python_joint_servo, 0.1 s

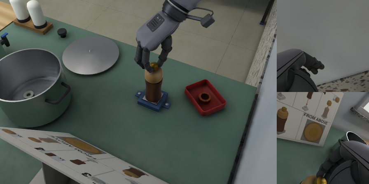R joints 12 -4 69 -25 -112 144, 371 -321 156, 0 0 -100, -82 -58 0, 15, tips 15 31 124, 22 61 125, 5 61 125, -12 43 55, -28 41 51. L joints 35 -17 46 157 46 -164, 637 -18 204, 0 0 -100, -100 0 0, 96, tips 15 12 123, 26 -105 124, 5 -106 125, -16 -106 122, -40 -102 103. Torso joints 693. Base. Camera 411 -810 644, -11 62 -78, 99 15 -2
right.servo_j([0.211, -0.069, 1.204, -0.440, -1.947, 2.507])
right.gripper.move(0.015)
right.move_thumb(0.015, 0.031, 0.124)
right.move_index(0.022, 0.061, 0.125)
right.move_middle(0.005, 0.061, 0.125)
right.move_ring(-0.012, 0.043, 0.055)
right.move_little(-0.028, 0.041, 0.051)
left.servo_j([0.603, -0.290, 0.804, 2.732, 0.803, -2.861])
left.gripper.move(0.096)
left.move_thumb(0.015, 0.012, 0.123)
left.move_index(0.026, -0.105, 0.124)
left.move_middle(0.005, -0.106, 0.125)
left.move_ring(-0.016, -0.106, 0.122)
left.move_little(-0.040, -0.102, 0.103)
torso.move(0.693)
base.move(0.000, 0.000, 0.000)

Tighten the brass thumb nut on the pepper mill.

right.servo_j([0.178, -0.087, 1.233, -0.519, -1.895, 2.386])
right.gripper.move(0.016)
right.move_thumb(0.015, 0.030, 0.124)
right.move_index(0.022, 0.062, 0.125)
left.servo_j([0.601, -0.290, 0.807, 2.732, 0.804, -2.862])
